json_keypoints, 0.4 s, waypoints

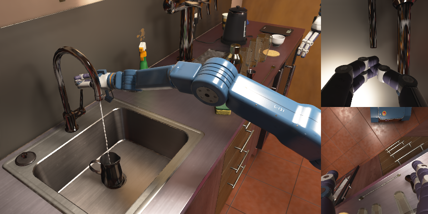R 546 -227 1132, 0 0 -100, 0 100 0, 126, tips 0 -75 146, 12 74 147, -12 74 147. L 736 741 1100, 67 72 -18, -71 69 10, 0, tips 0 1 143, 12 0 145, -12 -1 145. Camera -187 785 1566, 77 -31 -56, -38 -92 -1
{"right": {"points": [546.2, -226.6, 1252.4, 545.9, -299.6, 1132.3, 545.9, -153.5, 1132.5], "thumb": [0.0, -74.9, 145.6], "index": [11.5, 73.6, 146.7], "middle": [-11.5, 73.6, 146.7]}, "left": {"points": [655.1, 654.7, 1121.8, 728.8, 747.7, 1101.3, 743.1, 733.8, 1099.2], "thumb": [0.0, 1.4, 142.7], "index": [11.5, -0.4, 145.2], "middle": [-11.5, -1.4, 145.2]}}

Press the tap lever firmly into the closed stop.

{"right": {"points": [547.0, -225.1, 1252.2, 546.8, -298.1, 1132.2, 546.8, -152.0, 1132.2]}, "left": {"points": [622.7, 631.9, 1120.2, 694.6, 726.1, 1099.1, 709.1, 712.5, 1097.0], "thumb": [0.0, -14.5, 133.7], "index": [11.5, 11.7, 138.3], "middle": [-11.5, 12.3, 137.7]}}
